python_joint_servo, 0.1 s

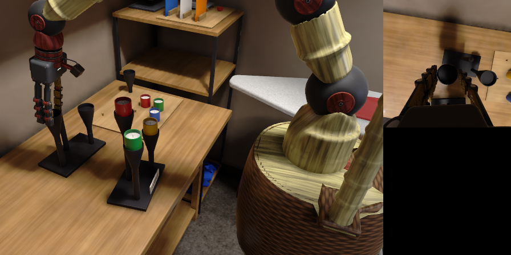R joints -8 31 23 71 0 45 0, 756 107 220, 17 3 -98, 14 -99 0, 51. Torso joints 257. Base. Camera 141 703 728, 25 -78 -57, -94 -34 5
arm.servo_j([-0.144, 0.534, 0.403, 1.246, 0.004, 0.778, 0.003])
arm.gripper.move(0.051)
torso.move(0.257)
base.move(0.000, 0.000, 0.000)

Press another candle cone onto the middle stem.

arm.servo_j([-0.145, 0.531, 0.401, 1.246, 0.006, 0.786, 0.011])
arm.gripper.move(0.040)
